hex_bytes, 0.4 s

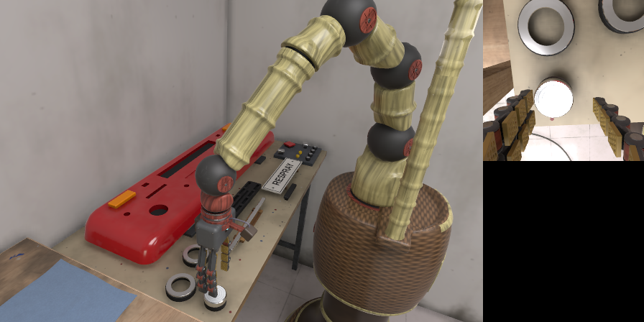R -39 592 549, 1 100 1, 43 -1 90, 70. Base. Camera 1471, 2 46 89, 100 -3 0

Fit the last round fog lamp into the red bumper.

7DE78D89980080080078C800800800
